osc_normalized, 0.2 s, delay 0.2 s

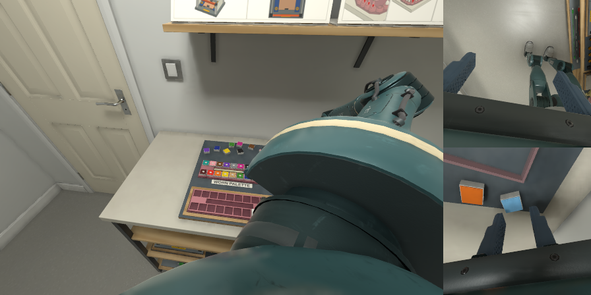R 60 -820 59, -17 -29 -94, 84 -54 2, 35. L 347 350 357, 0 0 -100, 0 -100 0, 110. Base. Head -52 41. Camera 81 -66 590, 47 -59 -66, -78 -62 0

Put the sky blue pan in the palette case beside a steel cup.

[-0.011, 0.004, -0.063, 0.000, 0.000, 0.000, 0.36, 0.000, 0.000, 0.000, 0.000, 0.000, 0.000, -1.00, 0.000, 0.000, 0.000, 0.000, 0.000]
